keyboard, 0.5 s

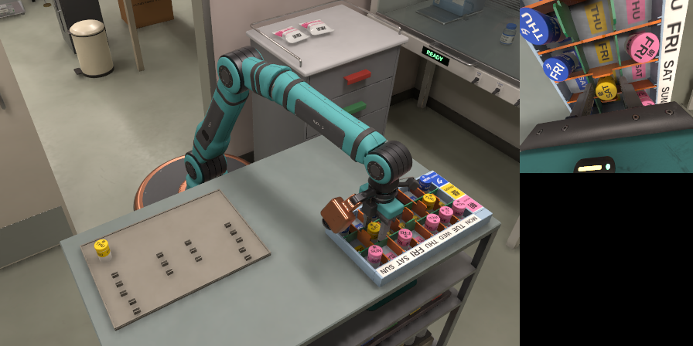R 280 934 853, 0 100 0, 53 0 -85, 46. Base. Camera 1869, -1 65 76, 100 2 0

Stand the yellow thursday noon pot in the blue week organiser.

> a29 r41 s1
